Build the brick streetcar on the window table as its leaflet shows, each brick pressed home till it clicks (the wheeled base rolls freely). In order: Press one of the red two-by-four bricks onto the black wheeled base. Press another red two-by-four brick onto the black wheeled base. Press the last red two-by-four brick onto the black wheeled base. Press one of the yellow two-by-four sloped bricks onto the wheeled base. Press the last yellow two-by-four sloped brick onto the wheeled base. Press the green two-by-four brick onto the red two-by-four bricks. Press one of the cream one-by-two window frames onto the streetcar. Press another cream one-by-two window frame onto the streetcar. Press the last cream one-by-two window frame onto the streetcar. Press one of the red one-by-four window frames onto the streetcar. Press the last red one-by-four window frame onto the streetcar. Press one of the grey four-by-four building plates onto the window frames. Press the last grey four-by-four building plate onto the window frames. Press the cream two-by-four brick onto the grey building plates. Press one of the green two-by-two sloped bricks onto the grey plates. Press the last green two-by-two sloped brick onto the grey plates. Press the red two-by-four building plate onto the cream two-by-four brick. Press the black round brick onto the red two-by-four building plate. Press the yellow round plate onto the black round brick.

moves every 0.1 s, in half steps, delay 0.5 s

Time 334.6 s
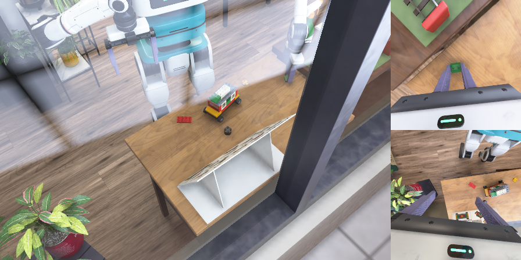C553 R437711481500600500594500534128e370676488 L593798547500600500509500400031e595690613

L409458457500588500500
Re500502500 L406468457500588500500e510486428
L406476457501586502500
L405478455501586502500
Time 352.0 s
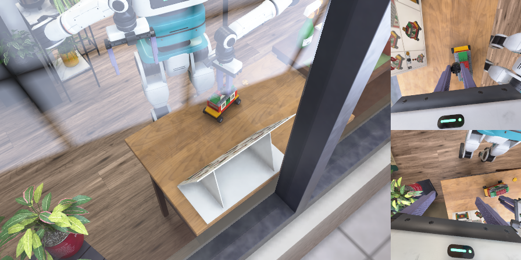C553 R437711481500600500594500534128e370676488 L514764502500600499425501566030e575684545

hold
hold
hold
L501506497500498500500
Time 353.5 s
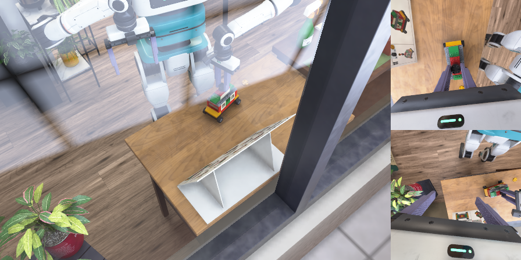C553 R437711481500600500594500534128e370676488 L513768506500600500424500565030e575685545

hold
hold
L503512505
L503506505
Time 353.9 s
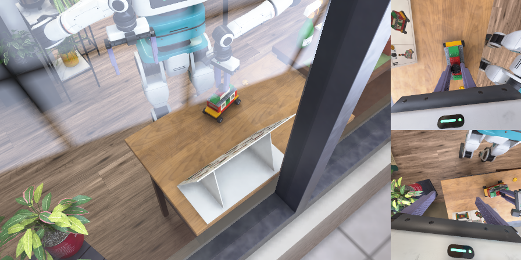C553 R437711481500600500594500534128e370676488 L513769506500600499424500565030e575685545

L502504503
hold
hold
L500504500502500499515
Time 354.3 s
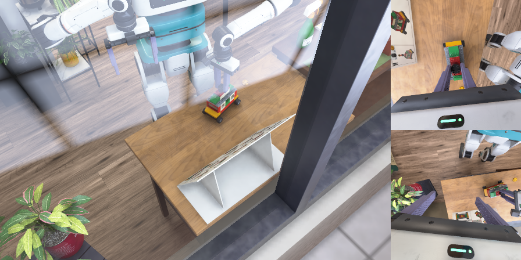C553 R437711481500600500594500534128e370676488 L513769506500600499424500565030e575685545

L500502500
hold
hold
hold
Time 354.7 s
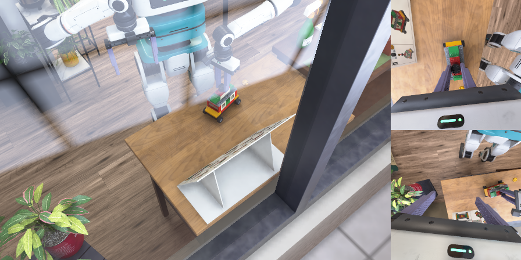C553 R437711481500600500594500534128e370676488 L513769506500600500424500565030e576685546

hold
L500500500
hold
hold
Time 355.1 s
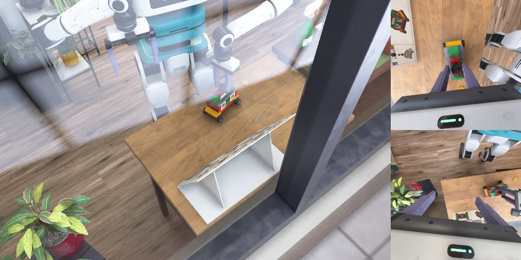C553 R437711481500600500594500534128e370676488 L513769506500600500424500565045e575685545

L500478500
L503458505
L525454534
L547464563
L559492578
L562520581500502500500
L559542581
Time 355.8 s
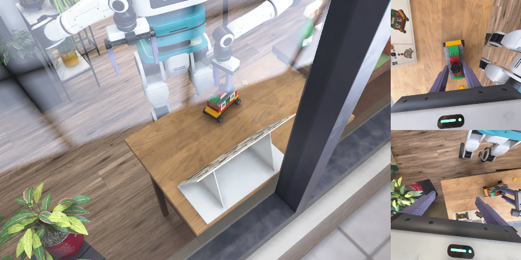C553 R437711481500600500594500534128e370676488 L513765506500600500424500565045e576683546

L556554576
L550566568503502501500
L546576561e517524573
L537586552
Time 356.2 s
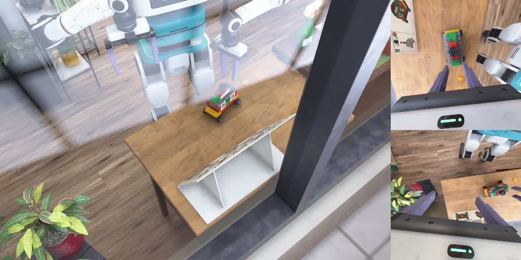C553 R437711481500600500594500534128e370676488 L524761520500600499424501565045e588682563

L529584540
L518552524
L507516507
hold
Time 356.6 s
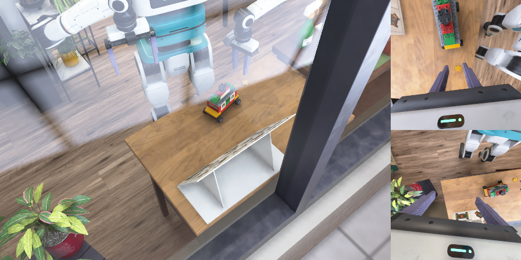C553 R437711481500600500594500534128e370676488 L536774536500600500425500566045e594689582

hold
L500542500
L500578500500502500500
L500564500
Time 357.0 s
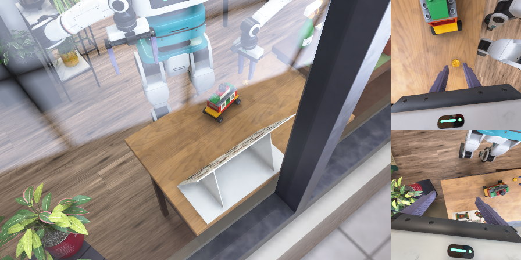C553 R437711481500600500594500534128e370676488 L542788543500600500425500566045e595693588

L500530500
hold
hold
hold
